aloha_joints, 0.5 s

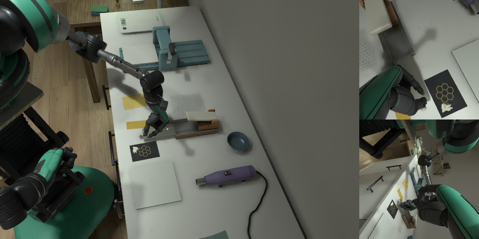R joints 44 46 -42 114 -68 71 79, 383 -26 1087, 33 58 -74, -75 63 17, 0, tips 33 78 94, 29 110 122, 5 40 64, -10 38 59, -22 38 54. L joints 1 37 0 110 44 -93 69, 392 283 887, -21 -60 -77, -54 -59 60, 0, tips 15 -34 125, 16 -58 125, 6 -40 64, -10 -38 59, -21 -37 54. Torso joints 350. Camera 776 -222 1815, -28 54 -80, 85 53 6
[0.009, 0.653, -0.004, 1.916, 0.769, -1.631, 1.212, 0.00, 0.015, -0.034, 0.125, 0.016, -0.058, 0.125, 0.006, -0.040, 0.064, -0.010, -0.038, 0.059, -0.021, -0.037, 0.054, 0.769, 0.808, -0.733, 1.985, -1.194, 1.241, 1.371, 0.00, 0.033, 0.078, 0.094, 0.029, 0.110, 0.122, 0.005, 0.040, 0.064, -0.010, 0.038, 0.059, -0.022, 0.038, 0.054, 0.350]

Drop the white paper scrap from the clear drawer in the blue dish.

[0.012, 0.648, -0.011, 1.917, 0.775, -1.639, 1.212, 0.01, 0.015, -0.034, 0.124, 0.015, -0.060, 0.126, 0.006, -0.040, 0.064, -0.010, -0.038, 0.059, -0.021, -0.038, 0.055, 0.769, 0.807, -0.733, 1.984, -1.194, 1.241, 1.371, 0.00, 0.033, 0.078, 0.094, 0.029, 0.109, 0.122, 0.005, 0.040, 0.065, -0.010, 0.038, 0.058, -0.022, 0.038, 0.054, 0.350]
